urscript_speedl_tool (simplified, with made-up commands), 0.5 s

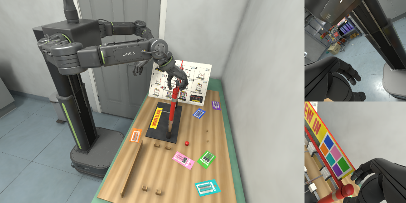R 118 356 576, 0 100 0, 100 0 8, 34, tips 12 16 105, 20 62 106, 6 62 106, -8 34 56, -18 33 50. L -82 494 965, -8 100 -5, 87 9 49, 21, tips 12 -23 105, 20 -57 106, 5 -57 105, -8 -34 55, -18 -33 50. Base. Camera 706, 2 60 80, 100 -4 0

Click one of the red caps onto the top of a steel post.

right: speedl(in_tool([-0.001, 0.001, 0.012, 0.00, 0.02, 0.00]), a=5)
right: rq_move(148)
right: set_thumb([0.000, 0.000, 0.000])
right: set_index([0.000, 0.000, 0.000])
right: set_middle([0.000, 0.000, 0.000])
right: set_ring([0.000, 0.000, 0.000])
right: set_little([0.000, 0.000, 0.000])
left: speedl(in_tool([0.000, 0.000, 0.000, 0.00, 0.00, 0.00]), a=5)
left: rq_move(188)
left: set_thumb([0.000, 0.000, 0.000])
left: set_index([0.000, 0.000, 0.000])
left: set_middle([0.000, 0.000, 0.000])
left: set_ring([0.000, 0.000, 0.000])
left: set_little([0.000, 0.000, 0.000])
set_base([0.000, 0.000, 0.000])
